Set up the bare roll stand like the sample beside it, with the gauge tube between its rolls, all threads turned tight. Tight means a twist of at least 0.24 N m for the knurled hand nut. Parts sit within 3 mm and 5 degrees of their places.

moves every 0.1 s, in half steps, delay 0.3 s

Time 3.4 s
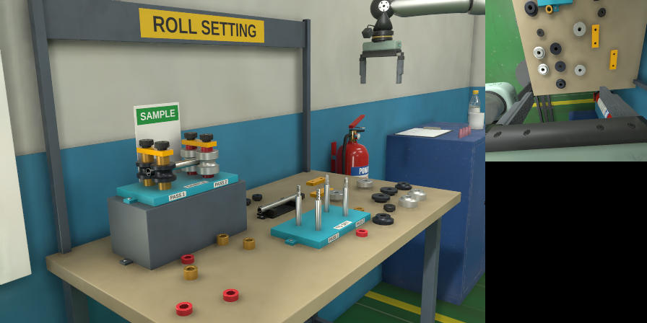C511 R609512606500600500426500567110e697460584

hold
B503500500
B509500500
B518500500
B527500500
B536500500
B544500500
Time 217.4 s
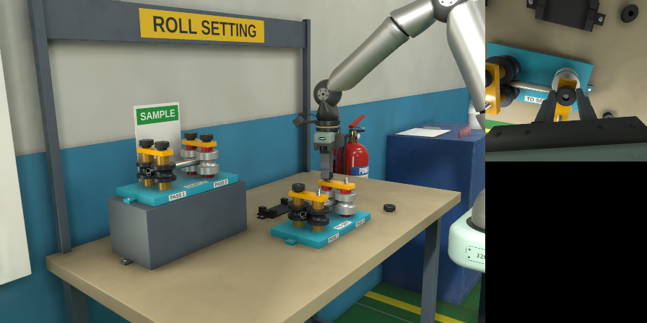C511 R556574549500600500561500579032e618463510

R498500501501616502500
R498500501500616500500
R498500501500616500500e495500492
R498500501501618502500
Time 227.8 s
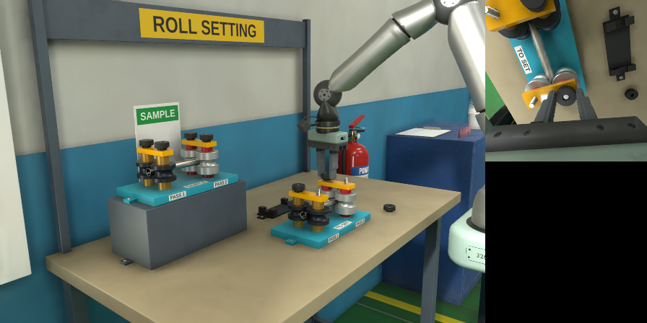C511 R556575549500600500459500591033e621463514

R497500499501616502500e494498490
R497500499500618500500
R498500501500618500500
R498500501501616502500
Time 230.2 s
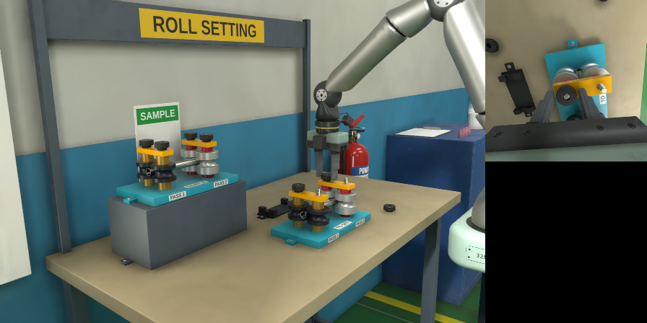C511 R556575549500600500575500434042e614463505

R500500500500384500500
R499500498500384500500
R500500500500384500500
R501500502502382499500e512502519
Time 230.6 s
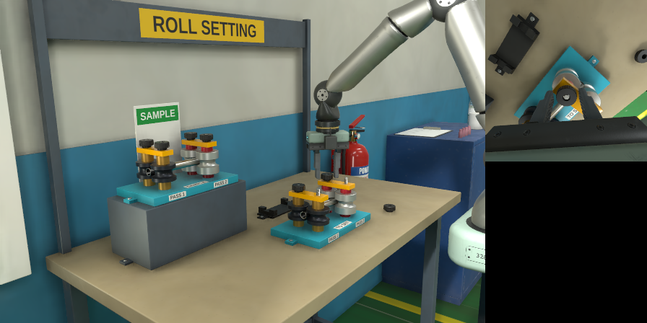C511 R556575549500600500599500517042e617463508

R500500500502382499500
R500500500500384500500
R499500498500384500500
R500500500500384500500
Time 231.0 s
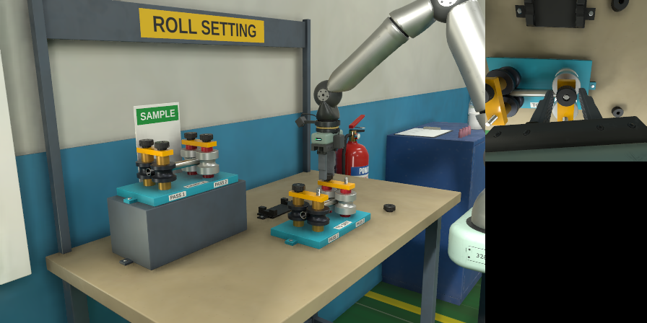C511 R556575549500600501538500593042e619463512

R501500502500382500500e511504521
R500500500502382499500
R500500500502384499500
R500500500500384500500
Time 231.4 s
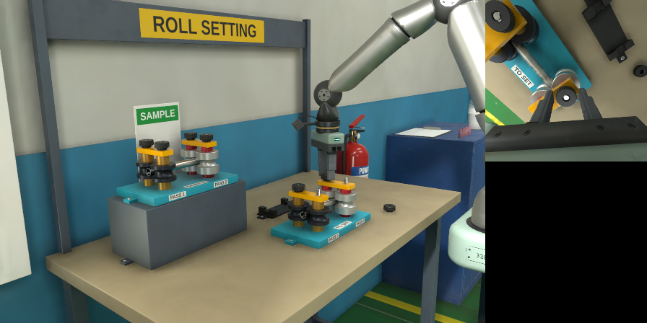C511 R556575548499600500462500592042e621463514

R501500502500384500500e516506525
R500500500500390500500
R500502500500434500500
R500500500500478500500
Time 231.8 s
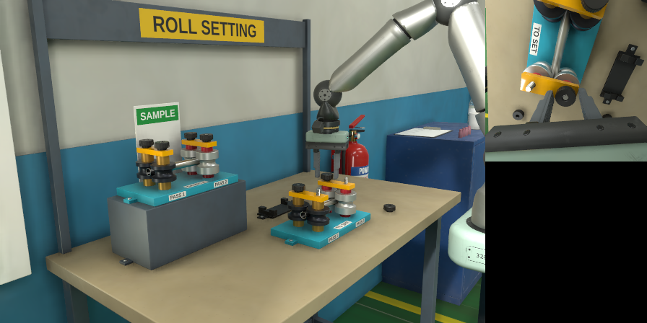C511 R556575549500600500401500516042e624464520

hold
hold
R500500500500504500460
R500500500500514500460
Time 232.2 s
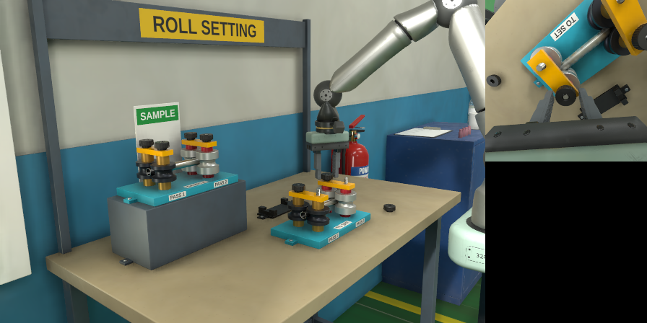C511 R556575549500600500403500475042e625465522

R499500498500554500490
R499500498500594500490
R499500498500612500490
R497500499500616500500
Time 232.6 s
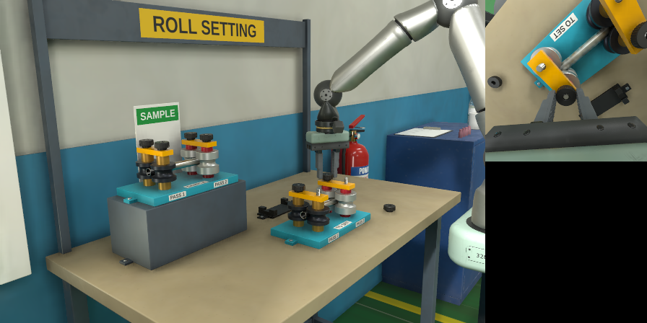C511 R556575549500600500401500486033e625465520

R497500499500616500500e491498487
R497500499500616500500
R497500499500616500500
R497500499501616502500
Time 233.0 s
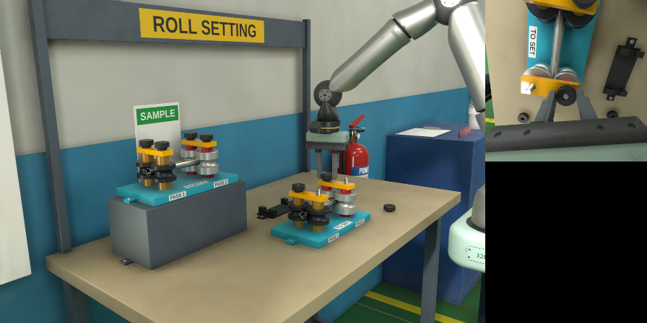C511 R556575549500600500424500565033e622464516

R497500499501618502500
R497500499501618502500
R497500499501616502500
R497500499501616502500e494498490
